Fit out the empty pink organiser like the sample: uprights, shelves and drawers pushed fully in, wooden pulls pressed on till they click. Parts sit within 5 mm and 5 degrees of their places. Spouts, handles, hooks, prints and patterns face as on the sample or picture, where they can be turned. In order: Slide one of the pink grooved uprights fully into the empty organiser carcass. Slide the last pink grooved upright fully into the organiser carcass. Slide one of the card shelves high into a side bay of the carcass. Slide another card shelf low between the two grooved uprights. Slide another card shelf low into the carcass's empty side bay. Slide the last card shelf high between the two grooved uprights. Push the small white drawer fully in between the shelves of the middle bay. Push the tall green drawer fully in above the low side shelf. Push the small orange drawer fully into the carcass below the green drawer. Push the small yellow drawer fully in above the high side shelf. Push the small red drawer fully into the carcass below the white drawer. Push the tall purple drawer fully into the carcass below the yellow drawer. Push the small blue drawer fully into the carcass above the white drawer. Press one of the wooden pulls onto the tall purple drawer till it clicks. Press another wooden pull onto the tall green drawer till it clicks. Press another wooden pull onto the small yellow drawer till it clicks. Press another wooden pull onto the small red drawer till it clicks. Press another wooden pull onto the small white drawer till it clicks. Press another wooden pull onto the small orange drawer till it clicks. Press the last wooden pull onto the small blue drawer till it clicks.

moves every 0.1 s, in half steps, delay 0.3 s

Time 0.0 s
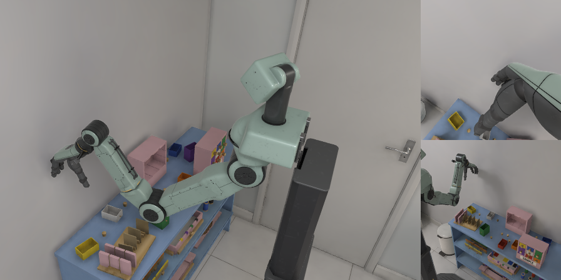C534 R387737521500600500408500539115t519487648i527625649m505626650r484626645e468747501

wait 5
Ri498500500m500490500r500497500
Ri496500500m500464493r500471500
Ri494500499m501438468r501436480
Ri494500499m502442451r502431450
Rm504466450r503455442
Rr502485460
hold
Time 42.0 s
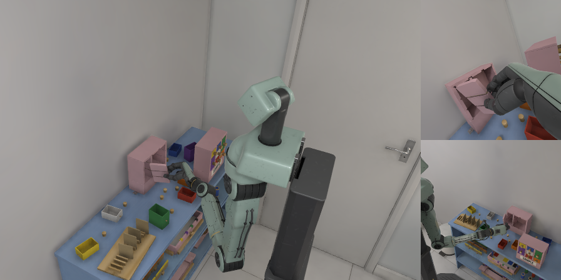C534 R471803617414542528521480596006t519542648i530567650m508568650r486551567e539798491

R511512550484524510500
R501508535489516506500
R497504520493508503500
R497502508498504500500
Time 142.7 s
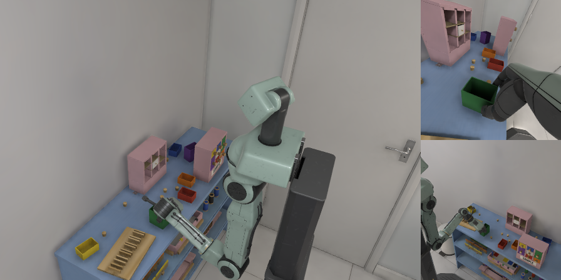C534 R470825564472594519555500583027t520524648i519589650m508552579r486549571e543798482

R503466551m500501499r500502499
R506466572500498500500
R508466586t501517497
R509466594502498500500i502482497
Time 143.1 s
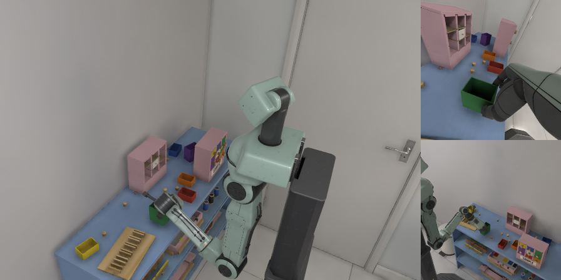C534 R471819568471594518554501584028t520524648i520589650m508553577r486551568e539798485

R510468596502496500500t501516497i502483497
R512468597
R512468597502498500500t501515497i502484497
R512470597502496500500i502485497
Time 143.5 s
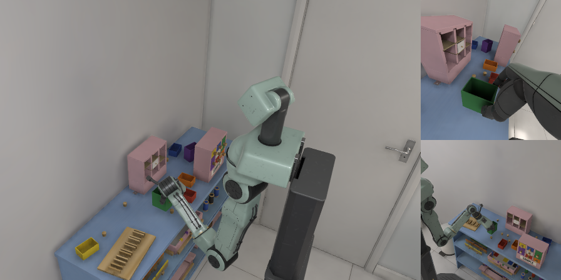C534 R472812587471594517552501585028t520524648i519589650m508554576r486552567e530797496

R512470597502496500500
R512470597502496500500
R512470597
R510472596502498500500t501517497i503483497
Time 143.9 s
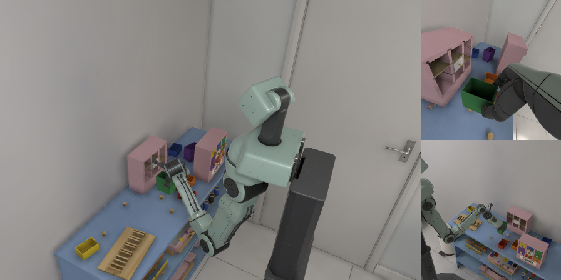C534 R475805609470594516550501587028t520524648i519589650m508554576r486552567e523793511

R507474594502496500500
R504478585
R499484563
R495490538502500498500t501518497
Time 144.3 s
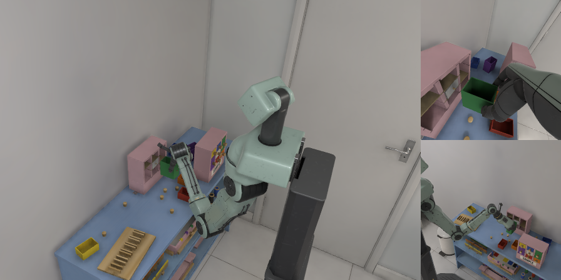C534 R478799630469594515547501588028t519524648i520589650m508554576r486552567e519786527

R494496515i502482497
R496498501502500500500
R498500498
hold
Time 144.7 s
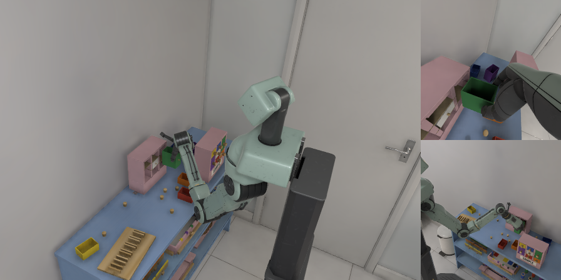C534 R478796643470594515546501589028t519524649i520589650m508554576r486552567e517781535

R500500500t502516497i502484497
Rt501515497i501485497
Rt501514497
hold
Rt501514498i502486498
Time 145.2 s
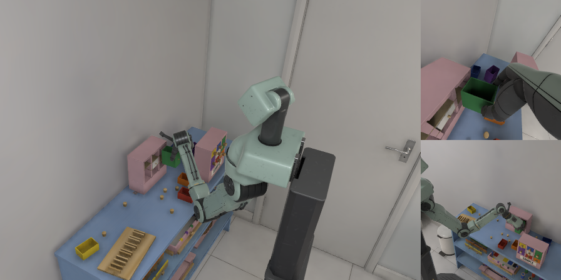C534 R478796642470594516546500589028t519524649i520589650m508554576r486552567e517781535

R496500501502500502500t501516497
R492500503503502505500i502485497
R490500503503502505500
R490500503503502505500
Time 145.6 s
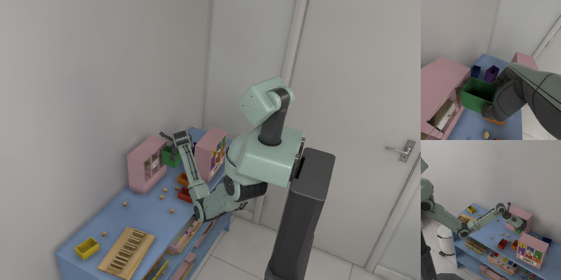C534 R477796643469594516546500589028t519524648i519589650m508554576r486552567e518781535

R490500503
R491498505
R491498507t502517497i503483497
R489500505
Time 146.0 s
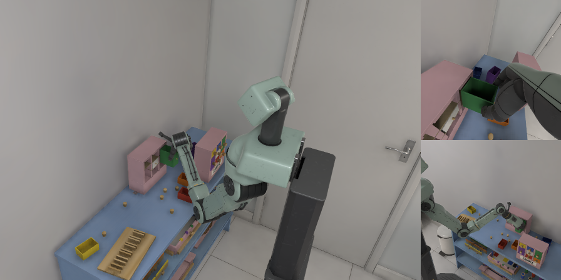C534 R475796644467592519548500588028t519524648i519589650m508554576r486552567e517782534

R489500505
R491498505
R491498505t501518497
R491500505
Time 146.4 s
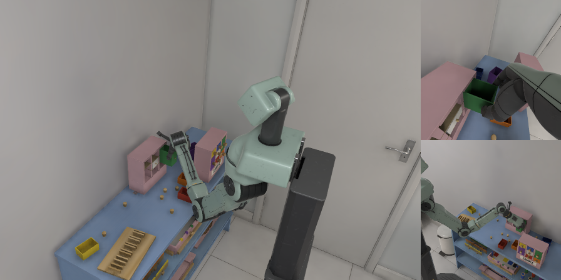C534 R473796645467592519548500588028t520524648i520589650m508554576r486552567e516780535

R489500505
R489498505
R489498505
R489500505
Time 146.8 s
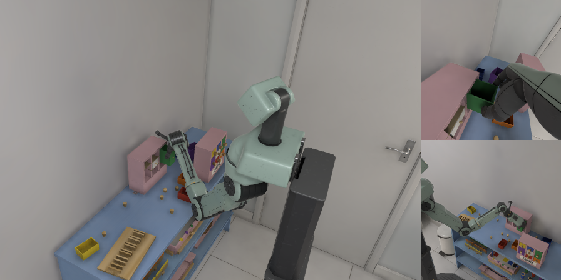C534 R471796646467592519548500588028t520524649i520589650m508554576r486552567e515779536

R489500505
R489500505t501516497i501484497
R489498505
R491498505
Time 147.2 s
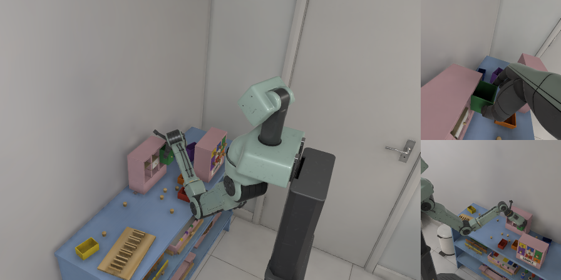C534 R468796647467592519548500588028t520524649i520589650m508554576r486552567e513778538

R491500505
R491500505
R489500505t501515497i502485497
R489500505
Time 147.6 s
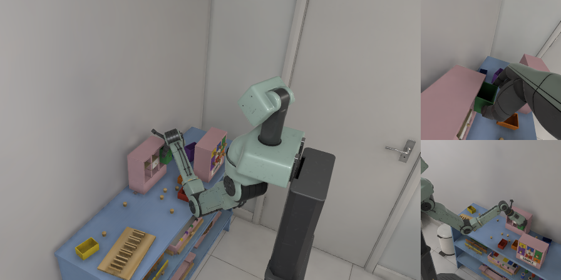C534 R466796648467592519548499588028t520524649i519589650m508554576r486552567e512777539

R491498505
R491498505t501516497
Rt501518497i502484497
Ri502483497
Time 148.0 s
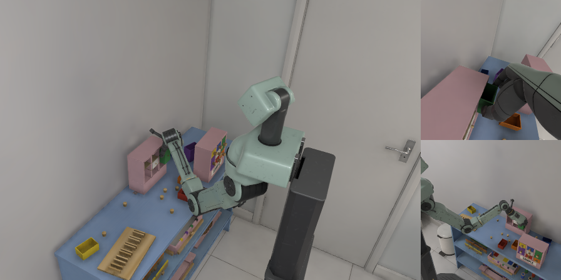C534 R464796649467592519548500588028t520524649i519589650m508554576r486552567e511776540

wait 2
Rt500509499i501491499
Rt500499500i500499500
Ri500501500
hold
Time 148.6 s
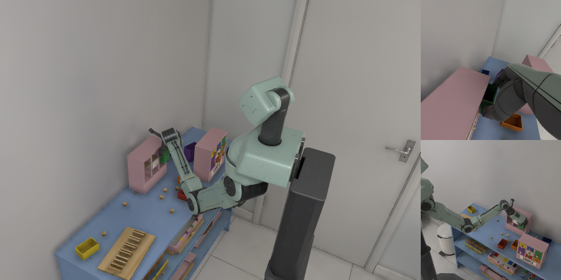C534 R463796650467592519548499588028t519524649i519589650m508554576r486552567e510775540

Rt501500500i500501500
Rt500499500
Rt500495500i500504500m500500501r500500501
Rt500492500i501507500m500499506r500498505
Rt500494500i501506500m500500507r500499506
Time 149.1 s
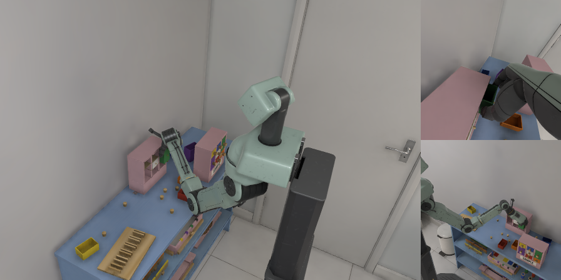C534 R463796650467592519548499588032t520521649i519591650m508554576r486552567e510775540

Rt500498500i500502500m500500507r500499506
Rm500500507r500499506
Ri500499500m500499506r500498505
Rr500498504
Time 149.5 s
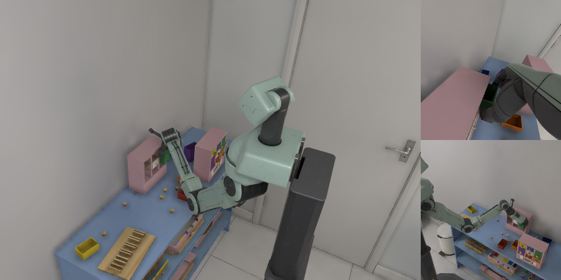C534 R463796650467592519548499588041t519515649i520598650m508553582r486551573e510775540

Rm500500502
hold
Rr500500501
R502500498
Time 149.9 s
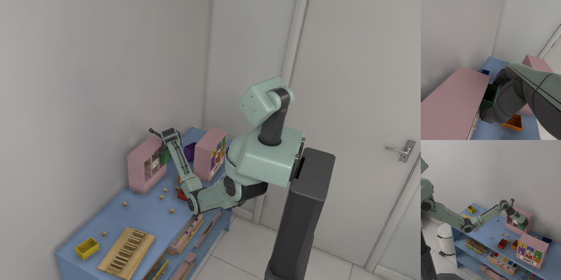C534 R463796650467592519548499588040t519515649i520597650m508552589r487548579e510775540

R507500497
R518500490
R529500484
R531506478501498506500
R526518471504492515500
R515528468507488519500
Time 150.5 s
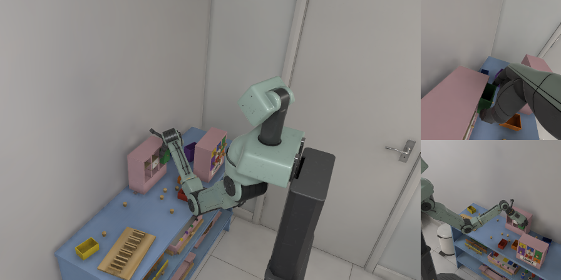C534 R466796648467592519548499588040t519515649i520597650m508553589r487548580e512778538

R505532466511486524500
R496534469510484526500
R490534474510484526500
R484526486509488522500
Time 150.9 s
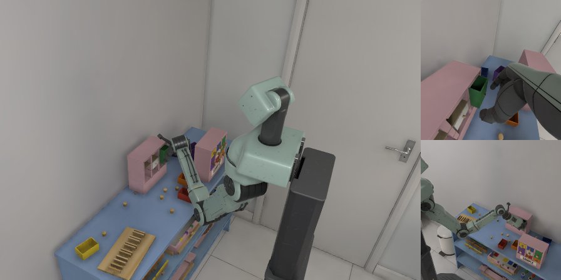C534 R470800642455587520542501591040t519515649i520597650m508553589r487548580e521786528

R480514499505494511500
R477504509
R474500512
R476500513
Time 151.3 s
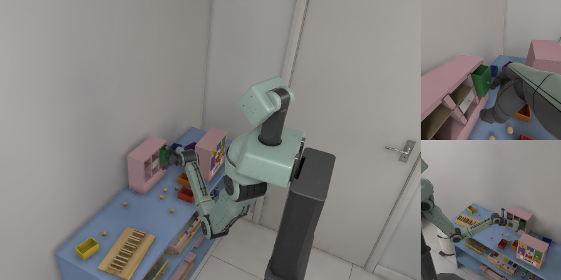C534 R466806638440577521532500595040t519515649i520597650m508553589r487548580e526790521

R478498511
R483498508
R489500505
R495500503
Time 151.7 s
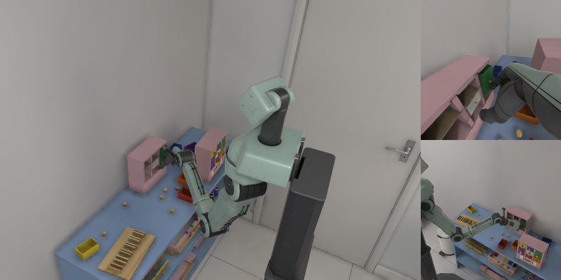C534 R461806640439577520532500595040t519515649i520597650m508553589r487548580e523788524

hold
hold
R503500496t500503500i500497500
R511500494t500507500i500493500
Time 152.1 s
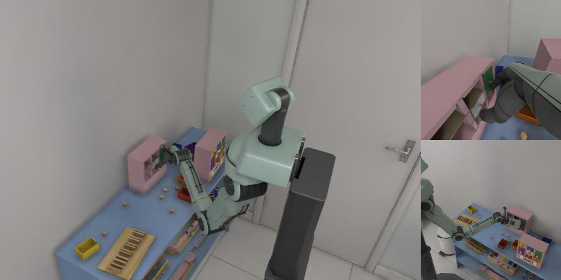C534 R459806641439577520532500595040t519515649i519596650m508553589r487548580e522788525

R526500488t500510500i500490500
R539500481t500511500i501489500
R553510481498506498500t500510500i501489500
R565518485497512493500t500510500i501489500
R576528489496516487500t500510500i500495500
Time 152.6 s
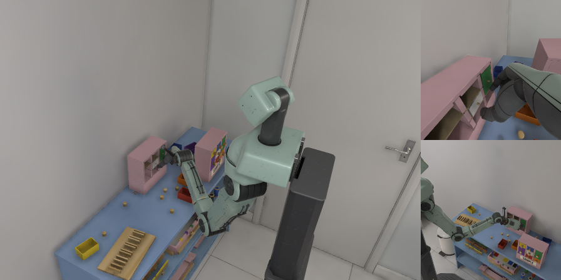C534 R463806639439577521532500595028t519523649i519588650m508553589r487548580e525790521

R584534490496520485500t500504500i500495500
R586536490496520485500t500504500i500497500
R578534489496520485500t500502499i500496499
R555526494498516488500t501510497i502490497m500500497r500500497
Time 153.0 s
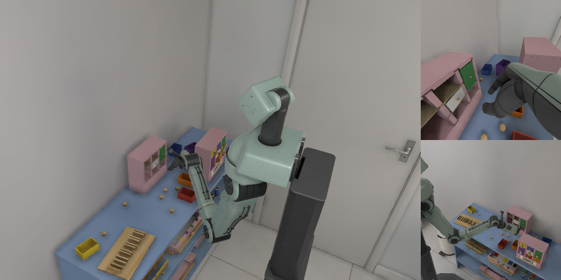C534 R479811636447581524541500591011t519535649i521578650m508553589r487548580e530793515

R533520497499508492500t500501500i500499500m500500501r500501500
R514510500499504496500t500505499i500496499m500500499r500500499
Rt500508498i501493498m500500496r500500497
R500500500t500498501i500503501m500500501r500500501
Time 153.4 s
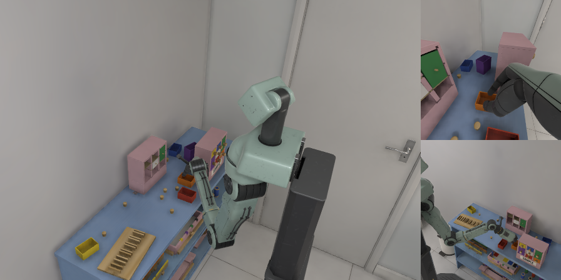C534 R494818634458586529552497585001t520541647i522570648m508553588r487548578e532794511

Ri499506502r500500502
Rm500500503
Rm500500501
hold
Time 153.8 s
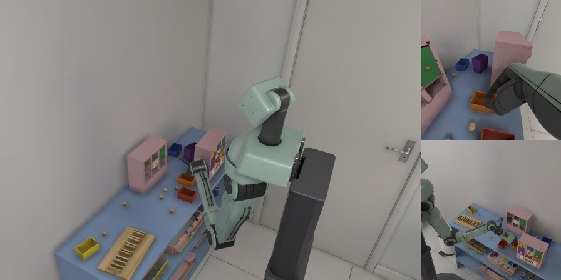C534 R495819634459587529553497585000t520543648i522569649m508552588r487548578e532794511

hold
R498510498
R498522498
R498536498500498500500
R500544498
